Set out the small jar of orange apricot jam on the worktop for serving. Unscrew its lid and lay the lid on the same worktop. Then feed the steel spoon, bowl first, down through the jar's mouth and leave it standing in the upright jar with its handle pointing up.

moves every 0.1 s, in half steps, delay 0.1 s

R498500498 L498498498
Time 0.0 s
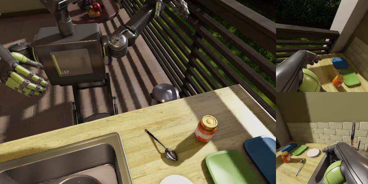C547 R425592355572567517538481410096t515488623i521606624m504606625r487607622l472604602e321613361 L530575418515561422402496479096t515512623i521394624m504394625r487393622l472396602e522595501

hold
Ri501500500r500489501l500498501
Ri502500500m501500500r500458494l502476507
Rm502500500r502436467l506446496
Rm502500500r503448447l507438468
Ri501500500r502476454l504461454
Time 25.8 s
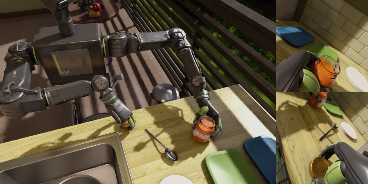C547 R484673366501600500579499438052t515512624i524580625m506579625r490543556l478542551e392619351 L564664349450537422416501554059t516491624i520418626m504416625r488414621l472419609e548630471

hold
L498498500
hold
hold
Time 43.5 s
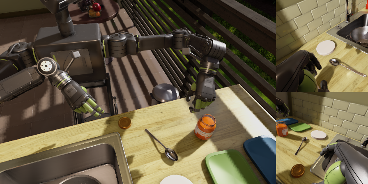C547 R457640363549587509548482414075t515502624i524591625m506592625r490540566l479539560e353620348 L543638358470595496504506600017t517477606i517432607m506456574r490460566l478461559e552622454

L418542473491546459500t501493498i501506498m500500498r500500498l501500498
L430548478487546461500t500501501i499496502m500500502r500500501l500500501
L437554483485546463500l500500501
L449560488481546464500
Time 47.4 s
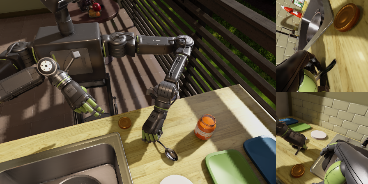C547 R457640363549587509548482414075t515502624i524591625m506592625r490540566l479539560e353620348 L515678347523591467579502561006t518469606i518438608m506457574r490460566l479461559e553625444

Li501505500
hold
Li500504501
Li500504501
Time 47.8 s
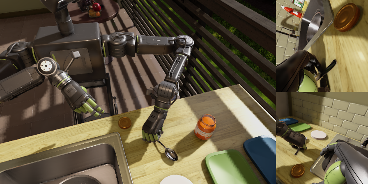C547 R457640363549587509548482414075t515502624i524591625m506592625r490540566l479539560e353620348 L515678347523591467579502561007t517472606i519443607m506457574r490460566l479461559e553625444

hold
Lt500499500i500500501
L500500504t500496499i500502499m500500499r500500499l500500499
Lt500494498i500503498m500500497r500500497l501500497
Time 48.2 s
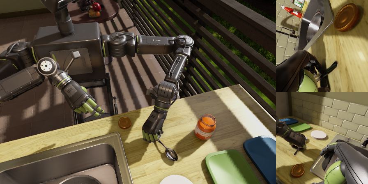C547 R457640363549587509548482414075t515502624i524591625m506592625r490540566l479539560e353620348 L515678347523591467579502561006t518472606i519446607m506457574r490460566l479461559e553625444

Li501504498
R496498502 L498500502t500497499m500500497r500500497
Lm500500497r500500497l501500497
Li500504499m500500497
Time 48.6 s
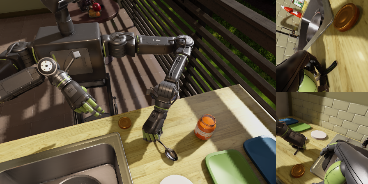C547 R457640363549587509548482414075t515502624i524591625m506592625r490540566l479539560e353620348 L515678347523591467579502561001t518467605i519447607m506457571r490460563l479461557e553625445

Lm500500497r500500497
Lm500500497r500500497l500500498
hold
Lm500500497r500499497l500499498
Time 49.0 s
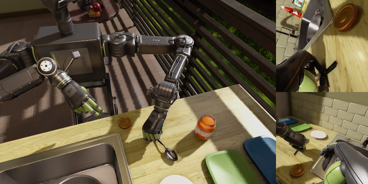C547 R457640363549587509548482414075t515502624i524591625m506592625r490540566l479539560e353620348 L515678347523591467579502561000t518467605i519447607m506456567r490460559l479461553e553625445

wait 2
L498490502t501494498i502507496m500499499r499498499l500499500
L498480502t501489495i502512493r499498500
L500472500500498500500m500499499r499498499l500499500
L502466500502496502500t500495496i499507495m500499499l500499499
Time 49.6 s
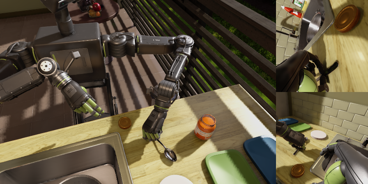C547 R457640363549587509548482414075t515502624i524591625m506592625r490540566l479539560e353620348 L515677347523592467579502561000t518466606i521448607m506456564r490458557l479459552e553625445

L506460500505492508500t501499498i499503498
L510454501509488515500t501500498i500501499m500500501r500500501l500500501
L516446501512484519500m500501502r500501502
L520440502514480523500m500501503l501501502
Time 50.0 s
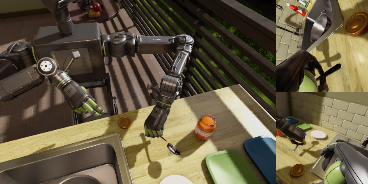C547 R457640363549587509548482414075t515502624i524591625m506592625r490540566l479539560e353620348 L516669347519594472575504566000t518466606i519449607m506455563r490457557l478458551e553624445

L520436502514478525500
L522436502516476525500i500501500m500500502r500500502l501501502
L522438502516478523500
L520440502516478523500m500500502
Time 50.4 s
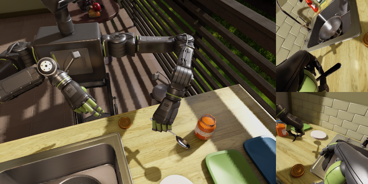C547 R457640363549587509548482414075t515502624i524591625m506592625r490540566l479539560e353620348 L521656347505599485562509578000t518467606i520449606m506456566r490458559l479459553e553623444

L522438502514478523500r500501501l500500501
L524438502514478525500
L524442502516478525500
L526444502514478525500
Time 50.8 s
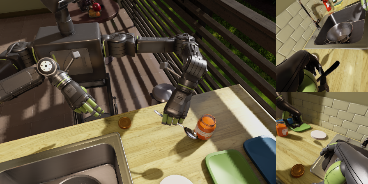C547 R457640363549587509548482414075t515502624i524591625m506592625r490540566l479539560e353620348 L526644348488599496547509588000t519467606i519448607m506456568r490459561l478460555e553621441

L528446504514478525500
L530448504514478525500
L534452505512478525500t499499499m500500501
L536454505510478525500
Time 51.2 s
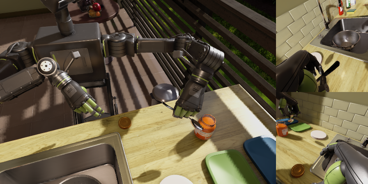C547 R457640363549587509548482414075t515502624i524591625m506592625r490540566l479539560e353620348 L531633348469595503530507595000t519467606i519448607m506456568r490459561l478460555e552620437

L538460507510478527500e498488498
L542464507508478527500
L549468510506478527500m500500499
L551474510506478529500
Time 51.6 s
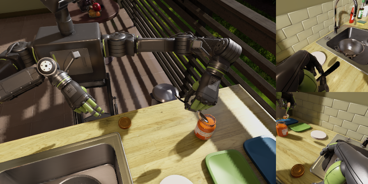C547 R457640363549587509548482414075t515502624i524591625m506592625r490540566l479539560e353620348 L540624349450587503513504599000t518467606i519448607m506456569r490459561l478460555e552618437

L555482511504476528500
L557486509502476528500
L557488511500478526500
L551490510500480524500
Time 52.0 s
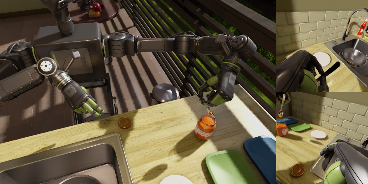C547 R457640363549587509548482414075t515502624i524591625m506592625r490540566l479539560e353620348 L552619351433574495495502600000t518467606i519448607m507456568r490459561l478460555e552618437

L537492509501484518500
L522494506501492510500
L508494503500496504500t500497499i501504499r500499499l501500499
hold
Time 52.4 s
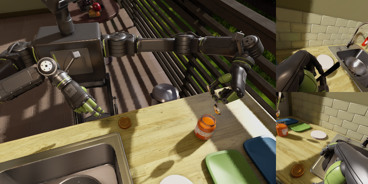C547 R457640363549587509548482414075t515502624i524591625m506592625r490540566l479539560e353620348 L560618352424564487483500599000t518467606i519448607m507456568r490459561l478460555e552618437

hold
hold
hold
hold
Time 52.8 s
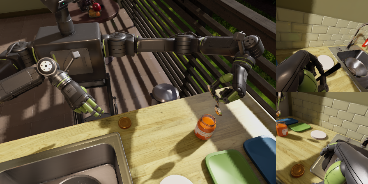C547 R457640363549587509548482414075t515502624i524591625m506592625r490540566l479539560e353620348 L561618352424564487483500598000t518466607i520448608m507456568r490458560l479460554e552618437

hold
L496498504
hold
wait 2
L498500502500500504500
